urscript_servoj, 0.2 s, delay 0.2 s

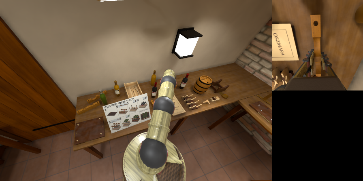R joints 68 74 13 36 -13 49 -120, 304 -807 870, -11 -18 -98, 86 -51 0, 22. Torso joints 379. Base. Camera 27 119 1868, 42 -49 -76, -76 -65 0
servoj([1.1902, 1.2942, 0.2275, 0.6343, -0.2187, 0.8608, -2.0930])
rq_move(213)
set_torso([0.379])
set_base([0.000, 0.000, 0.0000])

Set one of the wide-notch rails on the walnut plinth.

servoj([1.1833, 1.1149, 0.2410, 0.7441, -0.2090, 0.9198, -2.1013])
rq_move(255)
